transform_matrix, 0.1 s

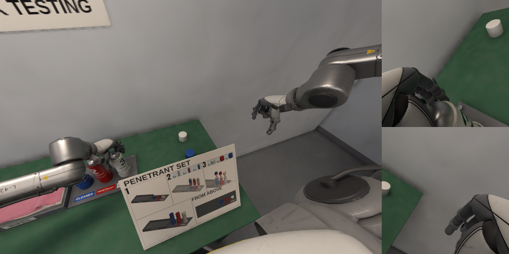R 394 -430 322, 0 0 -100, 99 -12 0, 48, tips 11 7 134, 16 95 136, 7 47 80, -11 43 71. L 594 156 128, 0 0 -100, -86 51 0, 73, tips 11 -6 134, 25 -95 135, 6 -96 135, -12 -95 132. Base. Head -22 44. Camera 130 -32 685, 67 -27 -70, -37 -93 0
right matrix: 0.121 0.993 0.003 0.394 0.993 -0.121 -0.002 -0.430 -0.002 0.003 -1.000 0.322; gripper: 0.048; thumb: 0.011 0.007 0.134; index: 0.016 0.095 0.136; middle: 0.007 0.047 0.080; ring: -0.011 0.043 0.071
left matrix: -0.512 -0.859 -0.002 0.594 -0.859 0.512 -0.002 0.156 0.003 0.000 -1.000 0.128; gripper: 0.073; thumb: 0.011 -0.006 0.134; index: 0.025 -0.095 0.135; middle: 0.006 -0.096 0.135; ring: -0.012 -0.095 0.132
base: 0.000 0.000 0.000
head: -0.383 0.768

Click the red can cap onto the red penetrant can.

right matrix: 0.121 0.993 0.004 0.394 0.993 -0.121 -0.002 -0.430 -0.002 0.004 -1.000 0.322; thumb: 0.012 0.007 0.134
left matrix: -0.512 -0.859 -0.002 0.594 -0.859 0.512 -0.002 0.156 0.003 0.000 -1.000 0.138; thumb: 0.012 -0.006 0.134; middle: 0.006 -0.096 0.136
